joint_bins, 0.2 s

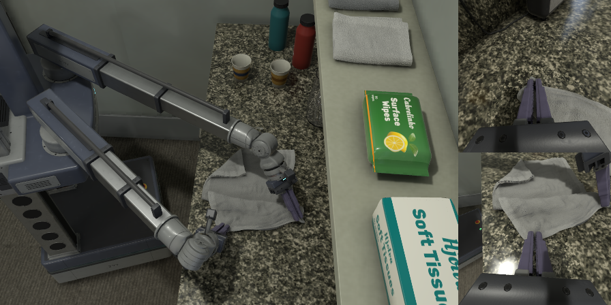R joints 60 119 119 43 -105 74, 478 -589 27, 44 56 -70, 79 -61 0, 4. L joints -46 218 234 21 -49 151, 701 -606 27, 26 -66 -70, -93 -38 0, 4. Torso joints 587. Camera 364 -1160 1174, 14 58 -80, 97 -25 -1

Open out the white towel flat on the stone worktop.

128 128 128 128 128 128 18 128 128 128 128 128 128 20 145
